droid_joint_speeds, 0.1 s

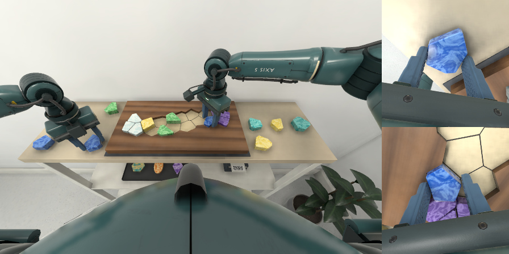R joints 95 25 -101 94 -86 80 -56, 466 -71 40, 1 0 -100, 82 57 1, 45. L joints 85 76 -92 119 -94 85 82, 373 336 25, -1 0 -100, 64 -77 0, 49. Torso joints 349. Base. Head 0 50. Camera 106 0 422, 64 0 -77, 0 -100 0

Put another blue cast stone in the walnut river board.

[0.07, 0.01, 0.04, 0.01, 0.06, 0.07, 0.00, 0.59, 0.07, 0.02, 0.07, 0.02, 0.08, 0.12, 0.00, 0.65, 0.000, 0.000, 0.000, 0.00, 0.00, 0.00]
